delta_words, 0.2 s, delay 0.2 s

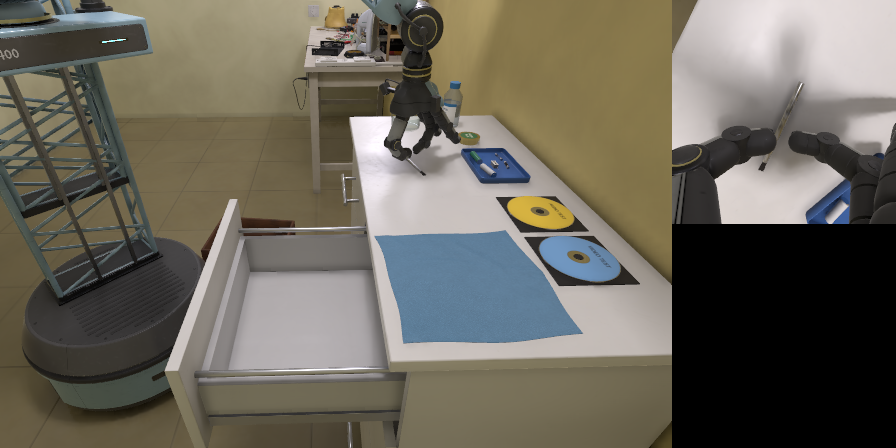R 181 392 874, 7 100 5, 79 -8 60, 11, tips 0 -20 157, 30 120 161, 0 15 159, -30 120 161. Camera 1216, 0 56 83, 100 0 0

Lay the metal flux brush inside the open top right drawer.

R left 1 down 7 away 1 open 2t500500501i500505496m500502500r500505496
